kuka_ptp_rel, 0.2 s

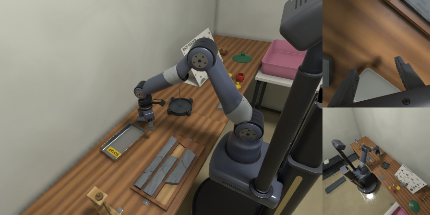R joints -13 39 82 1 59 141, 523 110 97, -1 1 -100, -79 62 1, 62. Torso joints 464. Base. Camera -21 684 866, 47 -60 -64, -83 -55 -10

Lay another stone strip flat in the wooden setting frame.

PTP_REL {A1 3.44, A2 4.55, A3 -6.96, A4 -0.19, A5 2.17, A6 5.02}
